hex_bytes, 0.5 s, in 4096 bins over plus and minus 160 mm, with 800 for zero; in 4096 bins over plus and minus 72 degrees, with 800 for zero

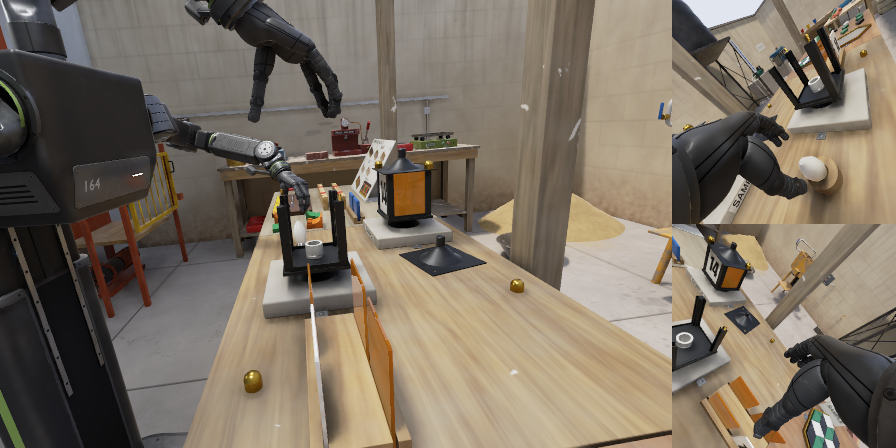R -54 -24 451, 0 100 0, 91 0 41, 81, tips 13 -10 103, 18 89 104, 3 90 105, -11 90 102, -24 88 86. L -131 211 918, 9 97 -23, -74 23 64, 54, tips 13 -6 105, 20 -73 105, 5 -72 105, -8 -34 56, -18 -33 50. Base. Camera 339, -2 28 96, 100 8 0

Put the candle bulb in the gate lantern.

800800800800800800000800800800800800800800800800800800800800800800803803827800800800533800800800800800800800800800800800800800800800800800800
